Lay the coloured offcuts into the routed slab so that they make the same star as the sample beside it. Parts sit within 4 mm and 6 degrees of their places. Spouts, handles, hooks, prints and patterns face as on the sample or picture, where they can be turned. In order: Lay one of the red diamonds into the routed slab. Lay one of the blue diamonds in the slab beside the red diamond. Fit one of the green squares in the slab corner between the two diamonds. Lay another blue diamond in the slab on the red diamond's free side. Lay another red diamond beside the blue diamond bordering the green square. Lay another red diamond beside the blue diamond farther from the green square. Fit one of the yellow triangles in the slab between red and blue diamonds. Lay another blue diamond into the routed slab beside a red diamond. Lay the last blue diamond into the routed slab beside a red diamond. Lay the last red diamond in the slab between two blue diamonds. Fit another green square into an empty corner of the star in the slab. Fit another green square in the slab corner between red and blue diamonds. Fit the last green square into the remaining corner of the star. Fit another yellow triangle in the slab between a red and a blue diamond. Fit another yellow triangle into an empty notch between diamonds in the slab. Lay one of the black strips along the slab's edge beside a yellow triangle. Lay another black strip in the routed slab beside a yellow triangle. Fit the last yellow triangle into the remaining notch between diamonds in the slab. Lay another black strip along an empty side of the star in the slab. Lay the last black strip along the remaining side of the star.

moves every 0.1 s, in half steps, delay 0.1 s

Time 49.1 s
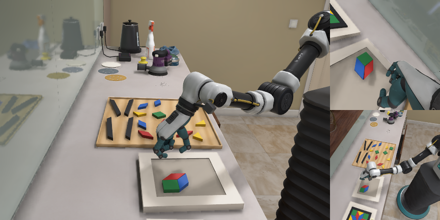C523 R513624457517599503408517464023t516520606i517574608m506544574r490540566l479539560e597588500

hold
hold
R504496501
hold
hold
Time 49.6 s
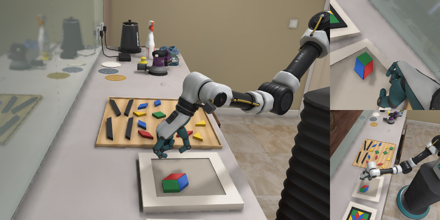C523 R513624458517599503408517464023t516520606i517574608m506544574r490540566l479539560e597588500

hold
hold
R498496512500502500500
R493496527500504500500
R485498545499506502500
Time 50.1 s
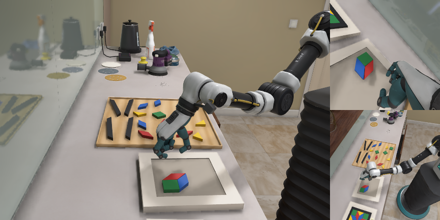C523 R513624459517599503408517465023t516520606i517574608m506544574r490540566l479539560e597589502

R480498559499506504500
R474498576497508508500
R472498588497510509500
R467500599498512512500
R464500606497512514500
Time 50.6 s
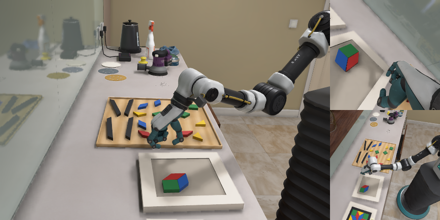C523 R506625476512599500405512471023t516520606i517574608m506544574r490540566l479539560e595594515

R462500612499512516500
R463498610499512516500
R463498610499512516500
R463500610499512516500
R465502609499512515500
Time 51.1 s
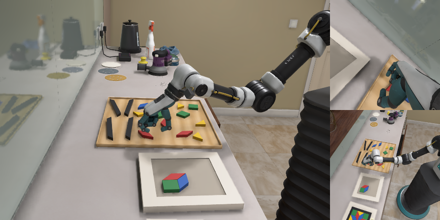C523 R497625500501600498402500479023t516520606i517574608m506544574r490540566l479539560e593598532

R466506607499514515500
R467510597500512513500
R471518585501510511500
R477522568500508506500
R483524551501506504500
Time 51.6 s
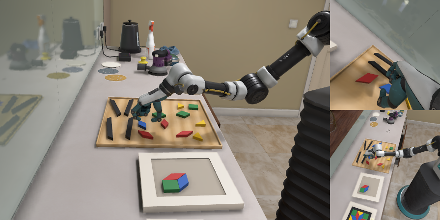C523 R487629526489599498401489490023t516520606i517574608m506544574r490540566l479539560e593596552

R490520535501504503500
R495514521
R499506508500502500500
R501500503
hold
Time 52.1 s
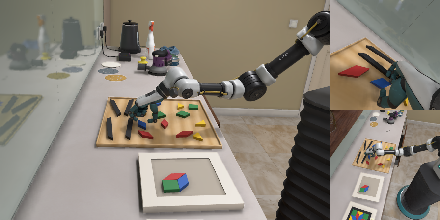C523 R484633533488599499401488493023t516520606i517574608m506544574r490540566l479539560e592596554

hold
R503504499
R503510497502500501500
R503514497
R503512497
R503506499
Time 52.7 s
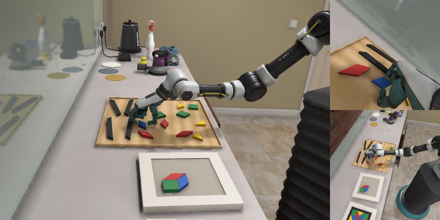C523 R484636533488599499401488493023t516520606i517574608m506544574r490540566l479539560e593596553

R502502501
R502498501
hold
Rt501505500i501495500
hold
Ri501495500
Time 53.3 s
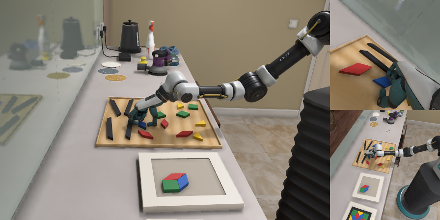C523 R484637533488599499401488493022t516521606i517573608m506544574r490540566l479539560e593596553

Rt500502500i500495500
Ri500495500
Rt500498500i500499499
Rt500501499i500498498m500500499r500500499l500500498
Rt500503499i500497498m500500497r500500497l501500497
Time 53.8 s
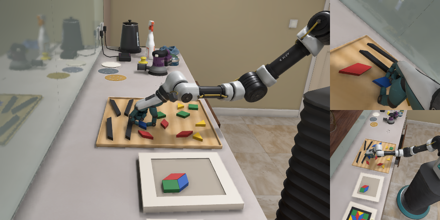C523 R484637533488599499401488493017t517524606i517567608m506544574r490540566l479539560e593596553

hold
Rt500504499i500495499m500500497r500500497l501501497
Ri501495499m500500497r500500497
Rm500500497l500500498
Rm500500497r499500497l500500498
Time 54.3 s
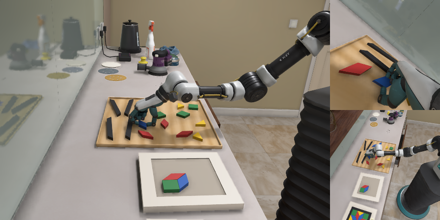C523 R484637533488599499401488493015t517525606i517567607m506544570r491540562l479540556e593596553

hold
R503490499m500500497r500501497l500501498
R503478499
R505462491500496500500t500504498m500500497r500501498l500501498
R511450479500492500500
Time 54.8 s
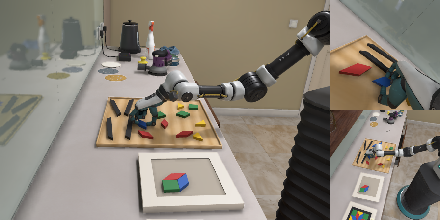C523 R484636533488599499401488493015t517526607i518567608m506544566r490541558l479540553e593596553

R518448453500488500500
R526454429500482500500m500501499r500501499l500501499
R533464408500474500500
R538476395500470500500
R538486388500468500500r499501499
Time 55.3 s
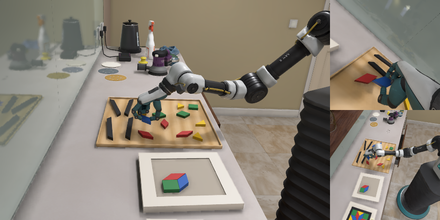C523 R489625518488599498403488478015t517526607i518567608m506545563r490542556l478542551e594598547

R538492386500468500500
R538494386498468499500
R540496387498468499500
R541496385498468499500
R540496387500468500500
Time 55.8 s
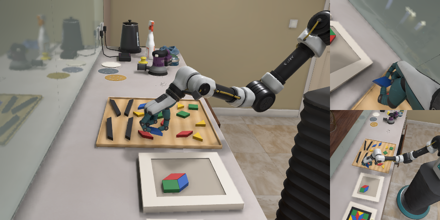C523 R498625490489599494413488453015t517526607i518567608m506545563r490543556l478542551e597600531

R540496387500468500500
R540498387500468500500
R538502393500470500500
R536506400499474502500
R530512417497478501500
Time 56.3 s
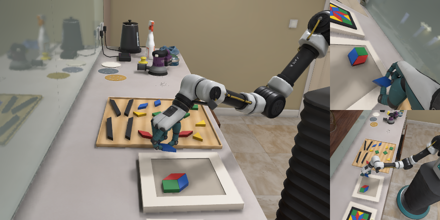C523 R507625463491599492428488432015t517526607i518567608m506545563r490543556l478542551e600597514

R525514432498482499500
R519514451500486500500
R513510467500490500500
R508506482
R505502491
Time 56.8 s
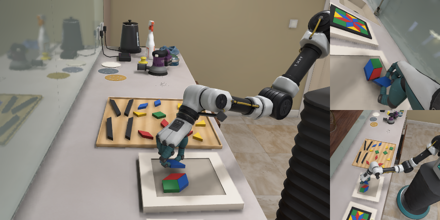C523 R512629450492599491437488423015t517526607i518567608m506545563r490543556l478542551e601595507

hold
hold
hold
R502504501501498498500
R501514503501498496500
R501518503
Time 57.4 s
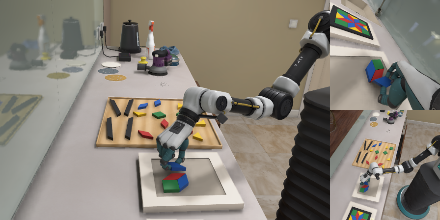C523 R512630449493599491437488423015t517526607i518567608m506545563r490543556l478542551e600595507

R502516501
R503510499
R503504497
R501498496
R501496496
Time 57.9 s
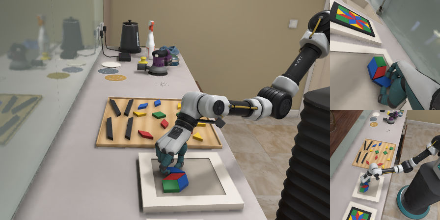C523 R512634449494599491437489423015t517526607i518567608m506545563r490543556l478542551e600595507

hold
Rt500503498i500496499
Rt500501500i500499500
Rt500499500i500501500
Rt500496501i500503500
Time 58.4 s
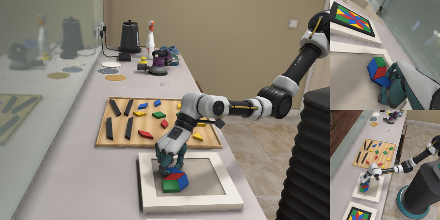C523 R512634449494599491437489423016t517526607i517568608m506545563r490543556l478542551e600594507

Rt500495500i500504500
hold
Rt500499499m500499504r500498503l500499501
Rm500500506r500498506l501498505
Rm500500506r500499505l500498504
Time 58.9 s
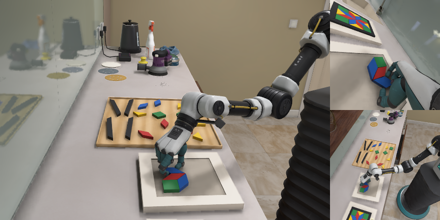C523 R512634449494599491437489423022t517521607i517572608m506544565r490541557l478541552e600595507

Rm500500506r500500503l501498506
Rm500499505r500500502
Rm500499504r500500502l501500504
Rr500500502
Rr500500502
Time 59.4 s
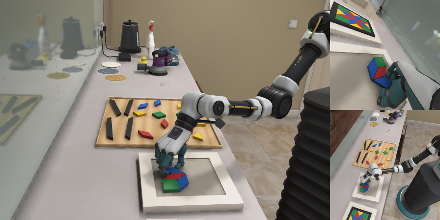C523 R512634449494599491437489423021t517521606i517572608m506543574r490541563l479539559e600594507

R504490499r500500502
R504476499r500500502
R502466511500502500500
R500462532502506501500
R498470561503508499500t499499500i499502499
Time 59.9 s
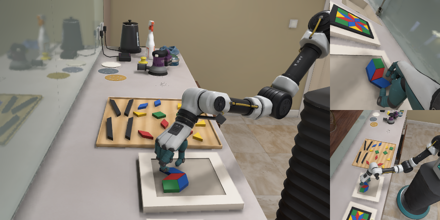C523 R512629451494599491436490424021t517521606i517572608m506543574r490541566l479539560e600595508

R498476582503512499500
R497484602503514499500t500499500
R496488611503516499500
R494494616503516497500
R495496614504516495500
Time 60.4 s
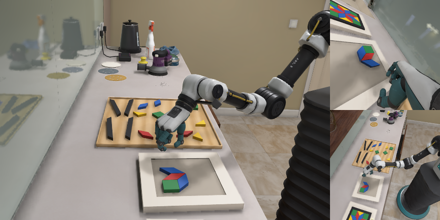C523 R510626473494600494429491431023t517520606i516574607m506543574r490541566l479539560e600600521

R494496616504516495500
R496496617503516497500
R496496619503518497500
R496496617503518497500
R494498616504516495500
